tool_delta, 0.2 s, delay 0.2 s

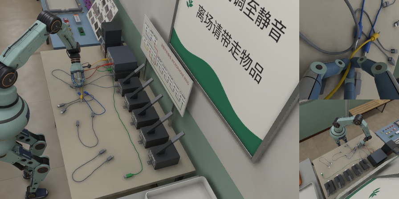R -291 1344 1488, 24 67 -70, -72 -36 -60, 0, tips 0 -7 145, 8 5 146, -5 4 145. Base. Camera 1358, 9 69 72, 99 -13 0

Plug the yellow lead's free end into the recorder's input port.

R529516471t500502500i496497497m502498498
